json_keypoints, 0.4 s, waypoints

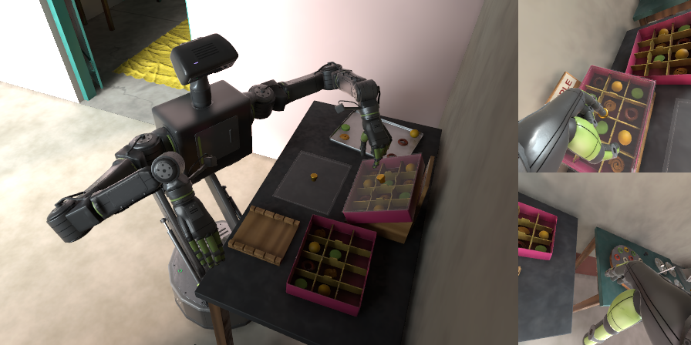R 424 -250 238, 0 0 -100, 100 0 0, 96, tips 15 -12 123, 21 106 124, 4 106 125, -13 107 122, -28 104 102. L 428 374 176, 1 -1 -100, -96 27 -2, 34, tips 15 -13 124, 15 -80 125, 6 -43 74, -10 -41 66, -21 -39 59. Base. Camera 985 -504 1053, -58 44 -69, 61 79 -2
{"right": {"points": [423.9, -250.0, 357.7, 365.6, -249.7, 237.9, 481.6, -249.8, 237.6], "thumb": [14.9, -12.0, 123.1], "index": [21.1, 105.7, 124.2], "middle": [3.9, 106.3, 125.3], "ring": [-12.5, 106.7, 121.6], "little": [-28.1, 104.4, 102.2]}, "left": {"points": [426.2, 375.3, 296.3, 401.9, 380.9, 175.9, 453.4, 366.2, 176.8], "thumb": [14.9, -13.0, 124.5], "index": [14.7, -80.0, 125.3], "middle": [6.2, -43.3, 74.0], "ring": [-9.6, -40.5, 66.2], "little": [-21.4, -38.7, 59.4]}, "base": [0.0, 0.0, 0.000]}

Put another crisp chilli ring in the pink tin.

{"right": {"points": [423.4, -249.7, 358.0, 365.0, -249.5, 238.2, 481.0, -249.6, 237.8]}, "left": {"points": [377.1, 514.2, 278.9, 352.0, 518.7, 158.7, 404.0, 506.6, 159.2], "thumb": [15.0, -12.8, 124.5], "index": [14.8, -80.4, 125.3], "middle": [6.2, -43.6, 73.6], "ring": [-9.6, -40.6, 66.4], "little": [-21.1, -38.6, 58.9]}, "base": [0.0, -0.1, 0.000]}
